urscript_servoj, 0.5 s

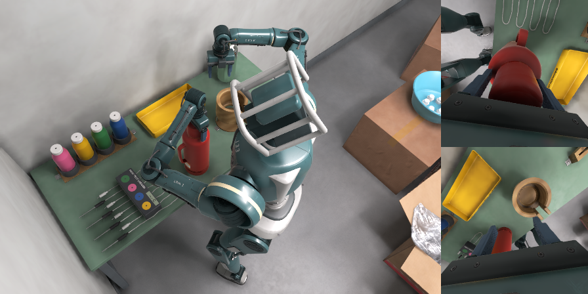R joints 99 72 -91 109 -84 96 -91, 411 -351 357, 0 0 -100, -78 -63 0, 74. L joints 70 0 -73 96 71 -108 158, 364 -78 292, 1 0 -100, 93 -37 1, 89. Torso joints 458. Base. Camera -72 590 1444, 23 -48 -85, -87 -49 5
servoj([1.7334, 1.2572, -1.5944, 1.9082, -1.4741, 1.6774, -1.5922]) # right
rq_move(83) # right
servoj([1.2237, -0.0025, -1.2733, 1.6727, 1.2316, -1.8858, 2.7565]) # left
rq_move(48) # left
set_torso([0.458])
set_base([0.000, 0.000, 0.0000])

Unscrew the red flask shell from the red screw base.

servoj([1.3533, 0.0279, -1.3857, 1.6749, 1.3623, -1.7645, 2.2166]) # left
rq_move(51) # left
set_base([0.000, 0.000, 0.0001])
